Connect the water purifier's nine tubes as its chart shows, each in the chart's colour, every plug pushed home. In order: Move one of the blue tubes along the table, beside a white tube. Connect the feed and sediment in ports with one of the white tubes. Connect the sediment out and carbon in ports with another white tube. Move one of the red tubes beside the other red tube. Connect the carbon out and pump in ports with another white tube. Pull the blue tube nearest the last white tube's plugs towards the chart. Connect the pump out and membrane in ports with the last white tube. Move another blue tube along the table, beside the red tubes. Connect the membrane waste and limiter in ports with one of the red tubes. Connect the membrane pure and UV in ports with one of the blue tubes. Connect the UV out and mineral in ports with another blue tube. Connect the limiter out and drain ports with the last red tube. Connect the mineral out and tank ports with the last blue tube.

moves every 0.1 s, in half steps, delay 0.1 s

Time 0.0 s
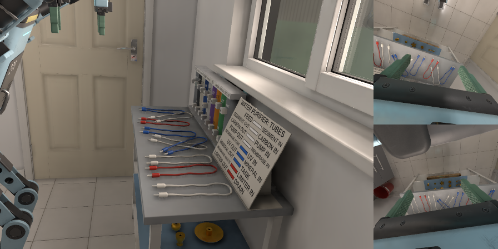C520 R396521504500600501470499595110e421485433 L413527577500600500470500595110e366487636

hold
R502508502e514520508 L500508500e513524504
R507528503499500504500e525544514 L502526502500500502500e532568510
R511554504497500509500e528562511 L504544501e545600512
R515568503496500509500e526568508 L502550502498500502500e542604509
R513574504497500509500e523570506 L498552500e538602505
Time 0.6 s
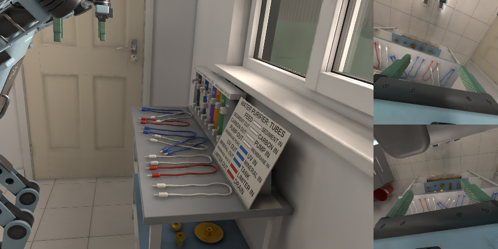C520 R398529504496600499470499595110e425493435 L414534577499600500470499595110e372499638

R509564503497500509500e519564505 L498544498e531588501
R507554503497500507500e515558505 L498538498e528578497
R506540501499500504500e511550506 L498528500502500498500e525568493
R504522501e507530503 Le515542491
hold
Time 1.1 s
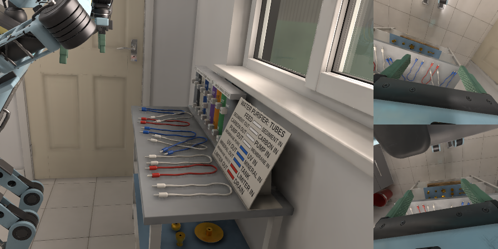C520 R400545505489599497470499595110e430510437 L414545577500600500470500595110e380523638

L498498498
hold
R500502500
hold
L502502500
